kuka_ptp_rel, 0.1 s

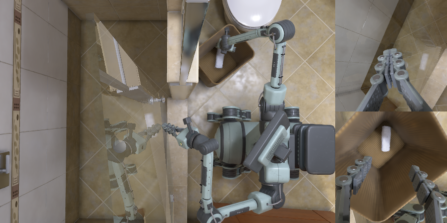R joints -2 124 -53 117 -77 39 -69, 242 -561 488, -14 -10 -99, -96 28 11, 72. L joints 117 10 -69 89 -104 92 21, 569 -114 976, 67 -27 -69, -68 -59 -43, 0. Torso joints 76. Camera 524 -162 2293, 3 -1 -100, -100 -1 -3

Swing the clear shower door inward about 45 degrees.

L: PTP_REL {A1 0.05, A2 -0.55, A3 -0.75, A4 -1.80, A5 -0.88, A6 -0.28, A7 -0.56}
L: GRIP(0.1)
